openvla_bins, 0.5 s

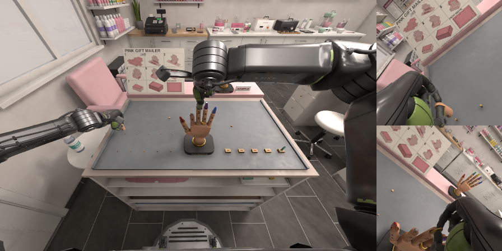R 42 -77 464, 5 63 77, 5 -78 63, 0, tips 18 34 107, 19 53 107, 6 45 63, -10 43 56, -22 42 51. L -343 -2 650, -1 53 85, 3 85 -53, 0, tips 17 -34 106, 19 -54 108, 6 -44 63, -10 -42 57, -22 -41 52. Base. Head -1 46. Camera 543, 0 -70 -72

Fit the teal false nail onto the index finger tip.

134 117 116 128 128 128 21 128 128 127 127 134 128 128 127 137 128 127 134 128 127 132 196 105 85 125 132 122 0 127 128 128 128 128 128 128 128 130 128 127 129 128 128 128 128 128 128 128 128
